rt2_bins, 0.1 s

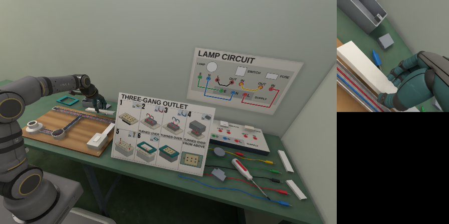R 506 -4 76, -17 -11 -98, 99 -2 -17, 22, tips 13 22 104, 17 57 106, 3 57 105. Base. Camera -103 -515 600, 80 15 -58, 24 -97 8

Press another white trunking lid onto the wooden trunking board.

0 128 128 126 128 128 128 230 128 128 128 128 128 128 128 128 128 128 128 128
